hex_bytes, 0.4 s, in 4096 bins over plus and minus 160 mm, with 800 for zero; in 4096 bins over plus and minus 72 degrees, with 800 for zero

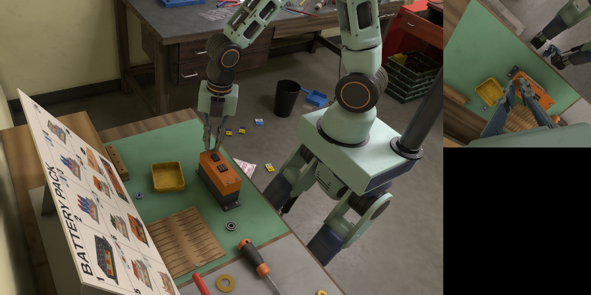R 46 671 758, 0 100 -1, 100 0 -7, 14. Base. Camera 795, 7 67 74, 99 -11 0

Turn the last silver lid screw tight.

82183B7FD7FB8002CBE67800800800
